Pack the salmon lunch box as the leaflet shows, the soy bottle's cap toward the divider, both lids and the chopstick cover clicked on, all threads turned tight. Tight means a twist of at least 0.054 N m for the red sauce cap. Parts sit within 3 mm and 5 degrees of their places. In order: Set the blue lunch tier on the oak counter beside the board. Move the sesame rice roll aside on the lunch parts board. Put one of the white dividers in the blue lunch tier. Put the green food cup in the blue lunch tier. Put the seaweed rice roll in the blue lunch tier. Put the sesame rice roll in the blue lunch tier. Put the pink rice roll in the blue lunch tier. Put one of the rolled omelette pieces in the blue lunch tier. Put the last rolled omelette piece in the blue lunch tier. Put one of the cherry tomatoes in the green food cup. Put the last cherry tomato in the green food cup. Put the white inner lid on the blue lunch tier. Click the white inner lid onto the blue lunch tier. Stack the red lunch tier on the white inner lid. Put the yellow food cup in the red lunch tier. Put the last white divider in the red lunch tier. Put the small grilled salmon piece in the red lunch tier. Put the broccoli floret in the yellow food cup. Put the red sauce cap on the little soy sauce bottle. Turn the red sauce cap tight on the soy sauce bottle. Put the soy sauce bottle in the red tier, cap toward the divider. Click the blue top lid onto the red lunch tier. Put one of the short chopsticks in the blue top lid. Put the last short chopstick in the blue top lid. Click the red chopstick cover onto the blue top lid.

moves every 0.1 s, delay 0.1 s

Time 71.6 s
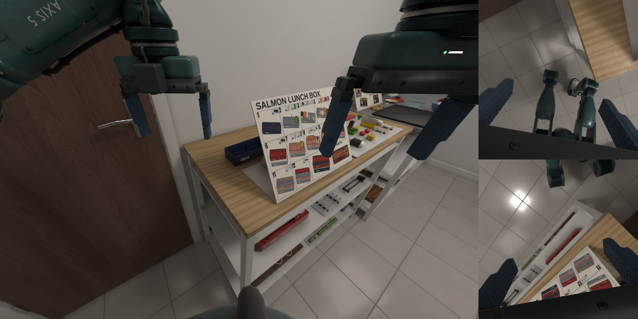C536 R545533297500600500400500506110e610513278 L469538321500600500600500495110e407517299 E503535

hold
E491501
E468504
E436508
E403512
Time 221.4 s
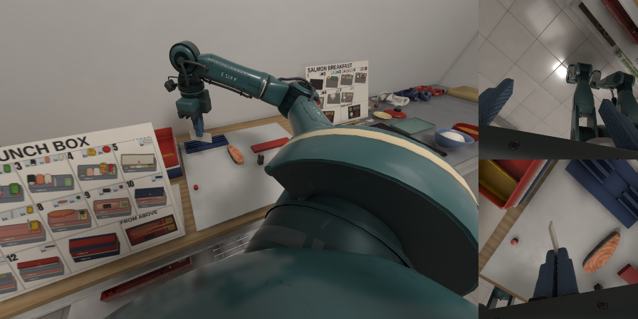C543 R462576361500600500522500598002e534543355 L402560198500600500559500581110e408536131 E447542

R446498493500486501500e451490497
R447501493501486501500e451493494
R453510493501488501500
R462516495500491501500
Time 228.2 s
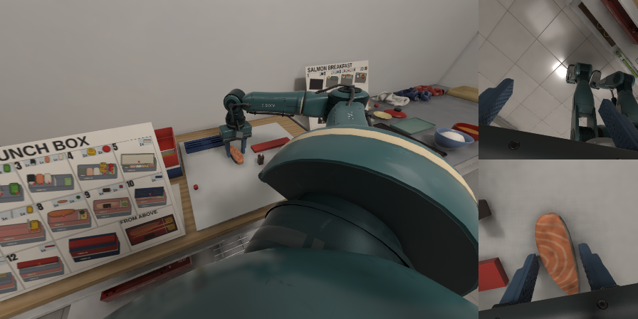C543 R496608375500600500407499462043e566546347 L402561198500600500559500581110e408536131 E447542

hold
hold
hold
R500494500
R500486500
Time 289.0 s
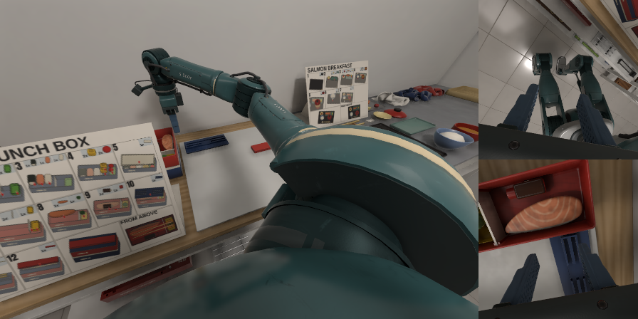C543 R444583386499600500463500593048e511542353 L415561220520596520566472570050e403531138 E447542

R525530522
R516540514
R508542506
R502527501
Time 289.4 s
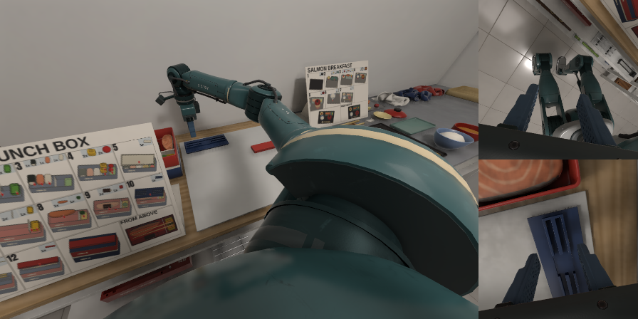C543 R451599392500600500462500593048e516549354 L415561220519596520566472570050e403531138 E447542

R500510500
hold
hold
R507508502
R513517503
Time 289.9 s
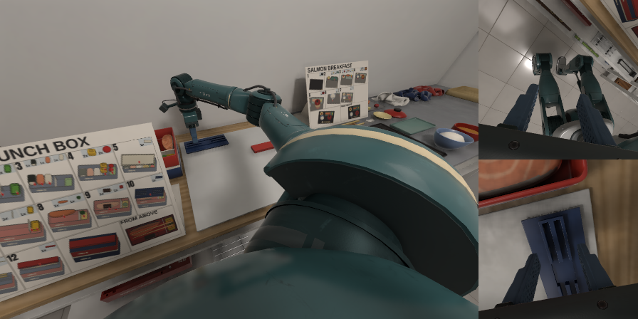C543 R452602392500600500462500593048e518550354 L415561220519596520566472570050e403531138 E447542

R510520503
R504516501
R501510500
hold
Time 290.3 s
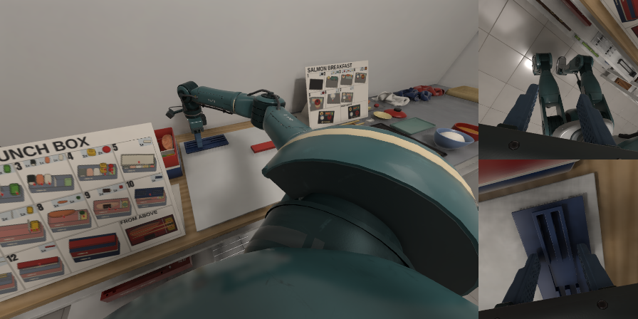C543 R455609393500600500463500593048e520553354 L415561220519596520566472570050e403531138 E447542

hold
R499500500500500500460
R499500500500500500460
R500500500500500500460
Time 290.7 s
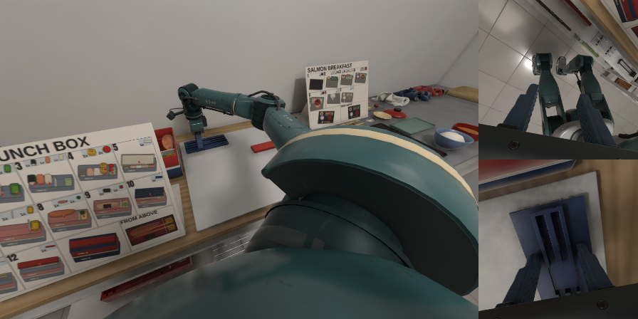C543 R455610393500600500463500593038e520553354 L415561220519596520566472570050e403531138 E447542

R500500500500500500462
hold
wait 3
R500494500
R500485500
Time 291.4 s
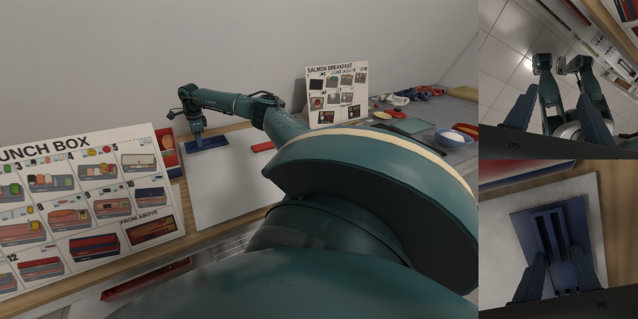C543 R455609393500600500463500593033e520553354 L415561220519596520566472570050e403531138 E447542

R500470500
R500456500
R500450499500499500500
R499450496500495500500
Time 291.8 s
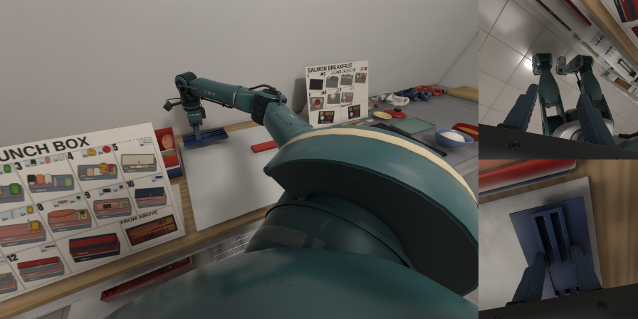C543 R455595393499600500462500593033e520546355 L415561220519596520566472570050e403531138 E447542

R496455488500482500500
R493461480500470500500
R491473475501461500500
R490483472500457500500
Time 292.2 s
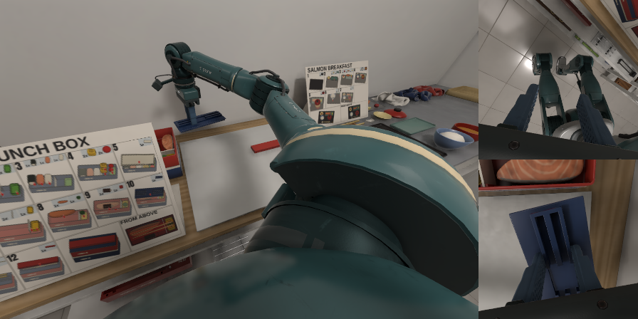C543 R453576387499600500435499576033e519540355 L415561220519596520566472570050e403531138 E447542

R490491471500455499500
R490495471500455499500
R490497471500455500500
R490498472500456500500e500493499
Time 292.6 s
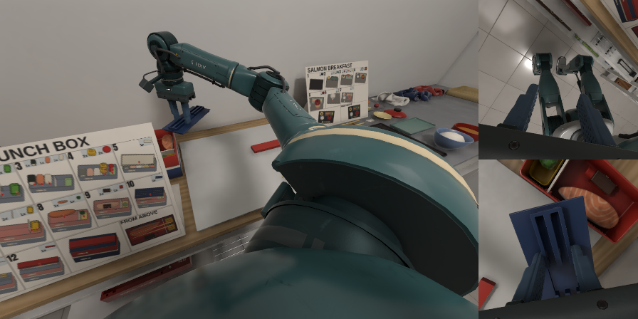C543 R449573375500600500402500518033e518539354 L415561220520596520566472570050e403531138 E447542

R491507475500461500500e499495500
R493514480500468500500e500502500
R496512489499481500500
R499504497
